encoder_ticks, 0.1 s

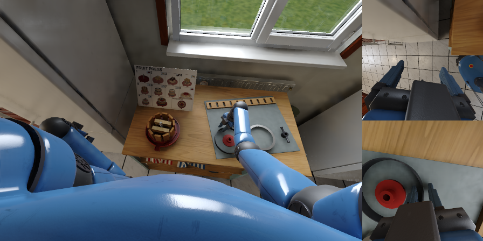R joints 6 27 50 11 -86 -130, 541 -223 31, -14 21 -97, 85 52 0, 30. L joints 55 -3 137 0 -110 -70, 287 512 293, 23 33 -92, -21 -90 -38, 94. Torso joints 783. Base. Camera 94 8 910, 47 6 -88, 12 -99 0
2121,2350,2612,2177,1074,570,30,2674,2013,3610,2047,792,1251,94,783,0,0,2048

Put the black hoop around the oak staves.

2121,2350,2612,2178,1074,570,0,2674,2013,3610,2047,792,1251,94,783,0,0,2048
